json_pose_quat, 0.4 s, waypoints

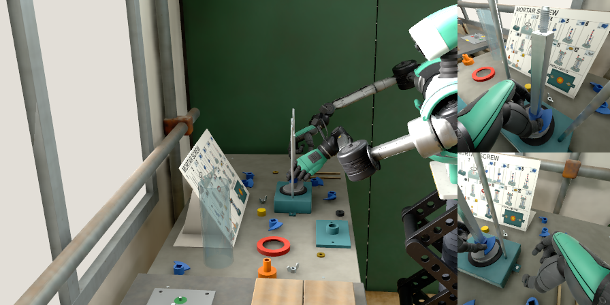R 520 -300 120, -4 50 -87, 100 8 0, 27, tips 16 18 124, 15 76 126, 6 43 75, -10 40 66, -21 39 60. L 525 -146 106, 52 -32 -79, -53 -85 0, 17, tips 14 -25 124, 15 -69 125, 7 -45 64, -10 -42 57, -22 -42 52. Base. Camera 284 1599 795, 25 -91 -32, -97 -25 -5
{"right": {"position": [0.520, -0.300, 0.120], "rotation": [0.191, -0.653, -0.711, -0.176], "gripper": 0.027, "thumb": [0.016, 0.018, 0.124], "index": [0.015, 0.076, 0.126], "middle": [0.006, 0.043, 0.075], "ring": [-0.010, 0.040, 0.066], "little": [-0.021, 0.039, 0.060]}, "left": {"position": [0.525, -0.146, 0.106], "rotation": [0.088, 0.910, -0.261, 0.310], "gripper": 0.017, "thumb": [0.014, -0.025, 0.124], "index": [0.015, -0.069, 0.125], "middle": [0.007, -0.045, 0.064], "ring": [-0.010, -0.042, 0.057], "little": [-0.022, -0.042, 0.052]}, "base": [0.000, 0.000, 0.000]}

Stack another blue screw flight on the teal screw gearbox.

{"right": {"position": [0.511, -0.294, 0.119], "rotation": [0.188, -0.657, -0.709, -0.174], "thumb": [0.015, 0.018, 0.124]}, "left": {"position": [0.496, -0.144, 0.134], "gripper": 0.027, "thumb": [0.015, -0.018, 0.124], "index": [0.015, -0.075, 0.125], "middle": [0.007, -0.045, 0.071], "ring": [-0.010, -0.041, 0.061], "little": [-0.021, -0.039, 0.057]}}
